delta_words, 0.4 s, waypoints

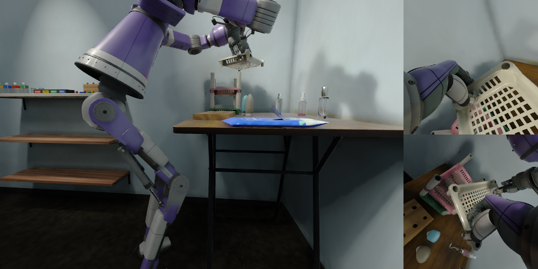R 188 -245 980, 36 90 -23, 14 19 97, 23, tips 20 22 124, 23 67 125, 6 54 124, -10 42 56. L 286 -246 1214, 0 100 -1, -54 -1 -84, 12, tips 15 -28 124, 23 -57 125, 7 -54 125, -10 -43 56. Base. Camera 806, 0 16 99, 100 0 0

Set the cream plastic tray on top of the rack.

R right 2 down 1 near 1 tipaway 0 close 15t496514497i500495499m499496499r500500500 L right 1 down 1 away 1 tipaway 0 close 11t501485496i499505498m500506497r500500500 B444463600
